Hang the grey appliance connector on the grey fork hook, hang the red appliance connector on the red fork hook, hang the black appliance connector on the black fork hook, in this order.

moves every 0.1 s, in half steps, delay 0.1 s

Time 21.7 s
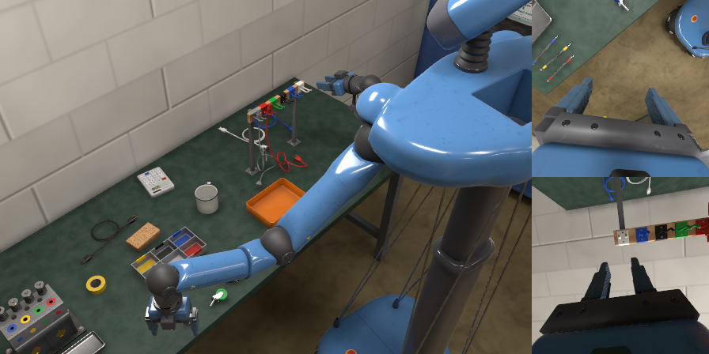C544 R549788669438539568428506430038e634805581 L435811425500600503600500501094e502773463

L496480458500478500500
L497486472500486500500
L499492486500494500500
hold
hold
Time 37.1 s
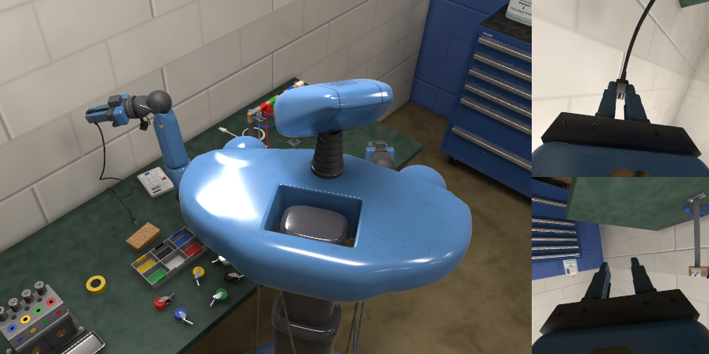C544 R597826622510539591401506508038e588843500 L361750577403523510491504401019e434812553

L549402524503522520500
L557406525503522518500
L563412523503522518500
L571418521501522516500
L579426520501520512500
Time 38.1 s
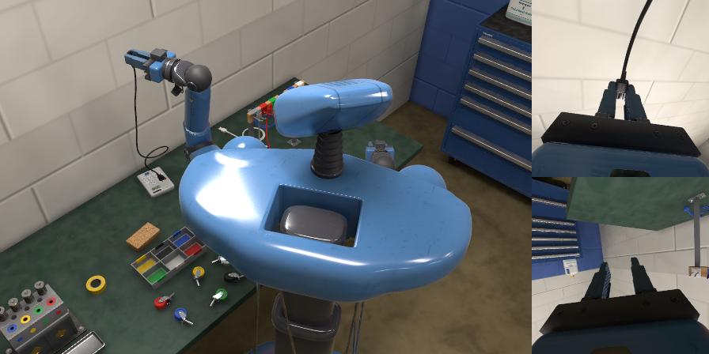C544 R597826622510539591401506508038e588843500 L400707589412496547453500412019e444787577

L604474505498512498500
L606480503496510498500
L606488503496510496500
L606492503496508494500
L606496505496506494500
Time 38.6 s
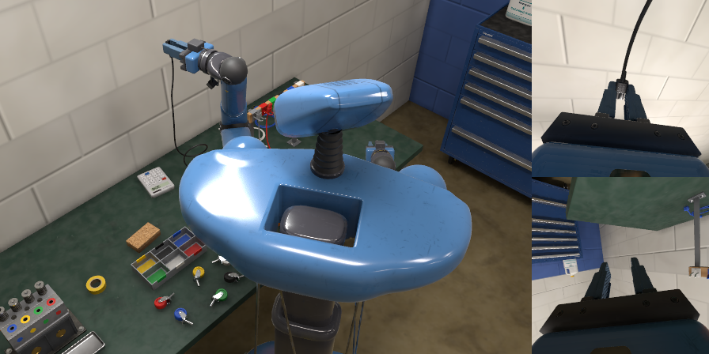C544 R597826622510539591401506508038e588843500 L429701591418499557443499418019e474774589

L608498507494506494500
L608498509496508494500
L605500513496508494500
L603502517496506494500
L603506521496506496500
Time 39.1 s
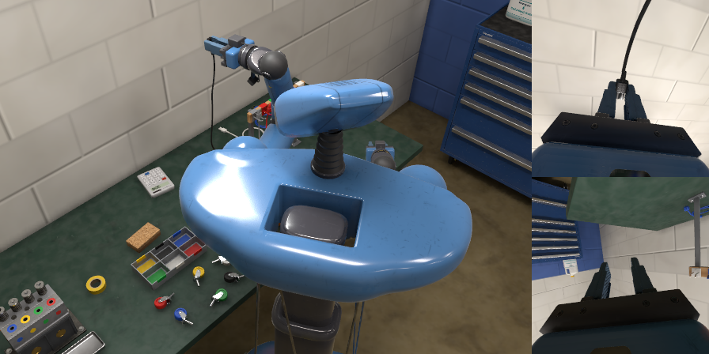C544 R597826622510539591401506508038e588843500 L458700593422506563437499422019e514771584

L603508527496506496500
L601510533496506496500
L598512537496506496500
L596514543498506496500
L592516549498506496500
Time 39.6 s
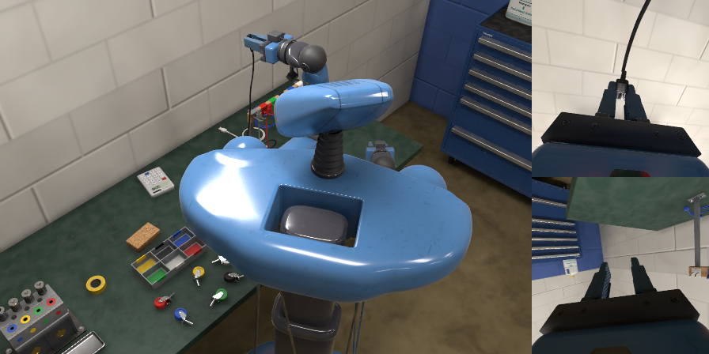C544 R597826622510539591401506508038e588843500 L486703601426512566433499425019e536775570

L587522554
L585526560498504498500
L581528564498504498500
L577534564498504498500
L573540564
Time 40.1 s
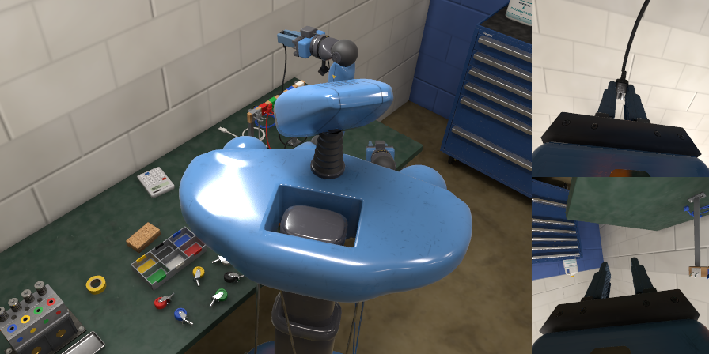C544 R597826622510539591401506508038e588843500 L511709616428515568431500427019e542778565

L569546565498504498500
L565552563
L559558563
L553566561
L547572558
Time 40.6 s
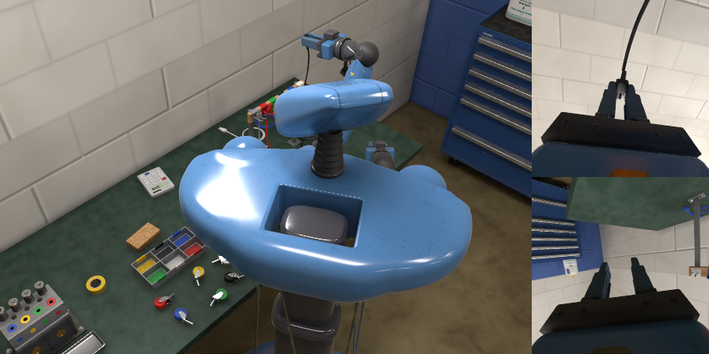C544 R597826622510539591401506508038e588843500 L530722634429517569430500429019e542781563

L541578556
L535582554
L528588549
L522592543498502498500
L512596535
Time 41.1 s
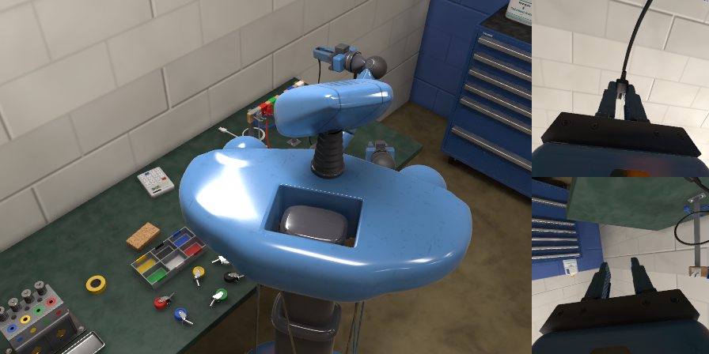C544 R597826622510539591401506508038e588843500 L541745649429516569430500429019e540786563

L503598526
L487600513
L472598499
L459594486
L451588480
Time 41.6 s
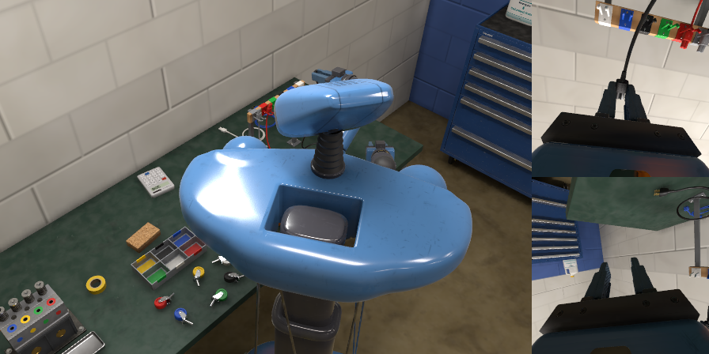C544 R597826622510539591400506508038e588843500 L539772655430518570429500429019e534800560

L453578482
L458564490
L466542502
L475522511
L486508509
